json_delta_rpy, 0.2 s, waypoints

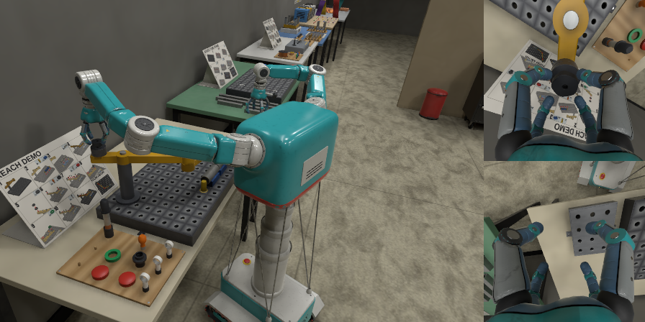R 395 -315 180, 0 1 -100, 54 84 1, 80, tips 0 -47 123, 47 0 123, 0 47 123, -47 0 123. L 494 530 268, 1 0 -100, -99 -12 -1, 51, tips 0 32 123, 32 0 123, 0 -32 123, -32 0 123. Base. Camera -593 1094 868, 52 -69 -50, -77 -63 7

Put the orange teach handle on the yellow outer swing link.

{"right": {"position": {"x": -0.1, "y": -0.2, "z": 0.0}, "index": {"index_x": 0.5, "index_y": 0.0, "index_z": -0.1}, "middle": {"middle_x": 0.0, "middle_y": -0.1, "middle_z": 0.0}, "ring": {"ring_x": -0.2, "ring_y": 0.0, "ring_z": 0.0}}, "left": {"position": {"x": -12.6, "y": -10.5, "z": 24.8}, "rotation": {"roll": 2.1, "pitch": -4.0, "yaw": -0.1}, "thumb": {"thumb_x": 0.0, "thumb_y": -0.2, "thumb_z": 0.0}, "index": {"index_x": 0.2, "index_y": 0.0, "index_z": -0.1}, "middle": {"middle_x": 0.0, "middle_y": -0.3, "middle_z": -0.1}, "ring": {"ring_x": -0.1, "ring_y": 0.0, "ring_z": -0.5}}}
